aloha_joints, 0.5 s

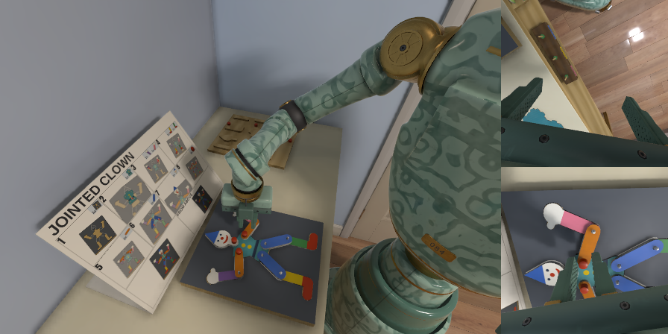R joints 25 43 -26 112 96 -133 31, 407 -298 65, 0 0 -100, -81 59 0, 21. L joints 106 32 -111 115 -114 86 -124, 412 119 177, 0 0 -100, 0 100 0, 110. Torso joints 337. Base. Camera 596 7 603, -39 -61 -69, -85 53 1
[1.857, 0.566, -1.932, 2.005, -1.993, 1.504, -2.168, 1.00, 0.440, 0.745, -0.462, 1.957, 1.683, -2.318, 0.532, 0.19, 0.337, 0.000, 0.000, 0.000]

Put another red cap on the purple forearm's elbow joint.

[1.856, 0.566, -1.933, 2.005, -1.994, 1.503, -2.167, 1.00, -0.057, 0.982, -0.093, 2.212, 1.650, -2.102, 0.355, 0.21, 0.337, 0.000, 0.000, 0.000]
